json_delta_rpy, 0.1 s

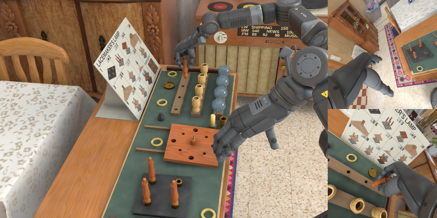R 440 -605 125, 0 -1 -100, 96 -26 0, 13, tips 15 32 124, 24 60 125, 6 60 125, -10 42 56, -22 42 51. L 378 244 433, 0 0 -100, -100 0 0, 96, tips 15 12 123, 21 -106 124, 4 -106 125, -13 -107 122, -28 -104 102. Base. Camera 545 818 994, 0 -79 -61, -100 4 -6

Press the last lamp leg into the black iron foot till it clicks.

{"right": {"position": {"x": 3.1, "y": 23.8, "z": 0.1}, "rotation": {"roll": 0.2, "pitch": -0.4, "yaw": 0.0}, "grip": 0.00, "index": {"index_x": 0.3, "index_y": -0.1, "index_z": 1.0}}}
